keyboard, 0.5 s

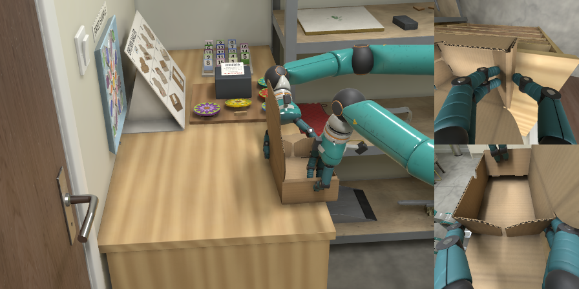R 171 766 1351, 11 55 -83, -99 -1 -14, 126, tips 0 -79 144, 12 72 147, -12 68 147. L 205 740 1149, -22 95 24, 1 25 -97, 19, tips 0 18 144, 12 -19 146, -12 -17 146. Base. Camera 801, -2 48 88, 100 4 0

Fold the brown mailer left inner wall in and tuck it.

R> x9 thumb 0 -1 0 index 0 1 0 middle 0 -1 0 L> f3 s3 k5 q1 x19 thumb 0 -12 -5 index 0 10 -3 middle 0 12 -4
